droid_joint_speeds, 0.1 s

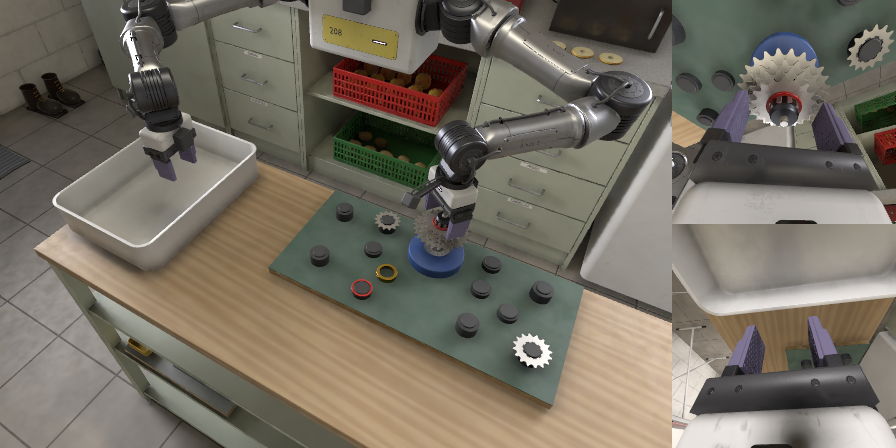R joints 84 29 -84 83 84 -93 -41, 602 -151 191, 0 0 -100, -100 -6 0, 55. L joints 59 73 -66 120 79 -89 5, 416 377 140, 0 0 -100, -64 -77 0, 80. Torso joints 331. Base. Camera 1103 520 813, -60 -35 -72, -50 87 0

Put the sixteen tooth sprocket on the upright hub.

[0.00, 0.00, 0.00, 0.00, 0.00, 0.00, 0.00, 0.41, 0.17, 0.06, 0.13, -0.08, 0.20, -0.20, -0.15, 0.15, 0.000, 0.000, 0.000, 0.00]
